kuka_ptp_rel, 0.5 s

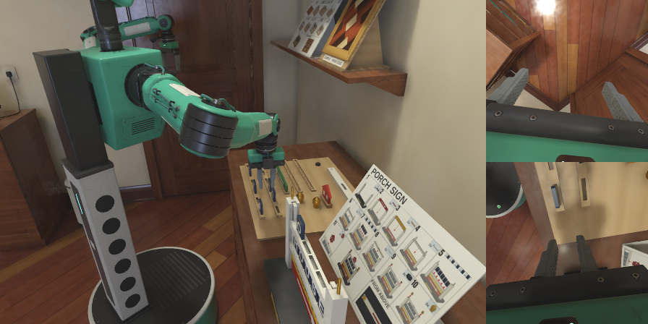R joints 86 108 -109 135 -106 73 -25, 283 -480 166, 0 0 -100, 82 -58 0, 28. L joints 127 69 -110 114 108 -99 44, 477 376 433, 0 0 -100, 0 100 0, 110. Torso joints 667. Base. Camera -369 -1130 705, 58 68 -44, 74 -67 -5

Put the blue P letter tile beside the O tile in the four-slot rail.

R: PTP_REL {A1 -4.70, A2 -12.22, A3 -7.12, A4 -1.62, A5 -9.54, A6 -8.18, A7 14.22}
L: PTP_REL {A1 0.74, A2 0.07, A3 -0.96, A4 0.28, A5 0.05, A6 0.39, A7 0.00}
SET_torso({t1 1.6})
